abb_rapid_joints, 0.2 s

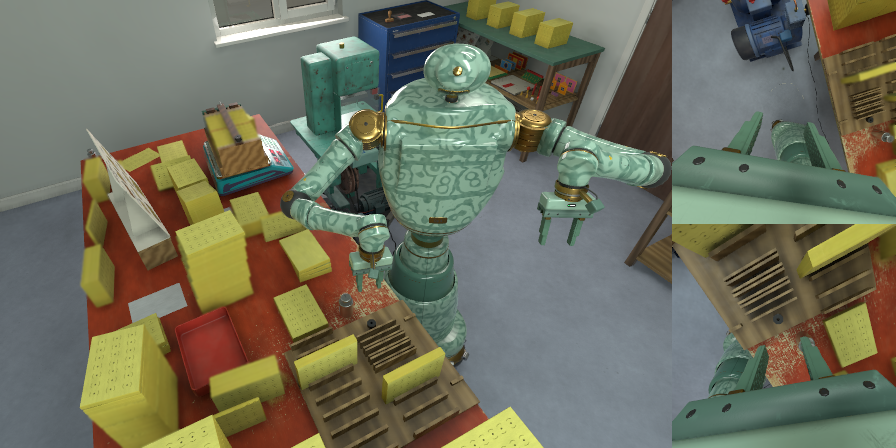R joints 55 45 -56 117 109 -130 89, 421 -222 219, 7 -3 -100, 30 -95 5, 46. L joints 91 57 -63 126 137 -133 116, 409 242 410, 25 0 -97, 0 -100 0, 58. Torso joints 387. Base. Camera 1169 -219 1156, -73 -9 -68, -8 100 -4
T_ROB_R: MoveAbsJ [55.0,45.4,-56.3,116.5,109.4,-130.1,88.6], vmax, fine, tool0;
T_ROB_R: g_MoveTo 45.7;
T_ROB_L: MoveAbsJ [90.9,56.5,-63.4,126.4,137.0,-132.5,116.1], vmax, fine, tool0;
T_ROB_L: g_MoveTo 58.2;
Set_torso [387.4];
Set_base [0.0,0.0,0.0];

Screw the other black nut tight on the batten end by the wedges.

T_ROB_R: MoveAbsJ [50.6,42.3,-53.5,112.9,106.3,-130.7,76.9], vmax, fine, tool0;
T_ROB_L: MoveAbsJ [91.0,56.5,-63.4,126.4,137.1,-132.5,116.2], vmax, fine, tool0;
Set_base [0.1,0.3,0.0];
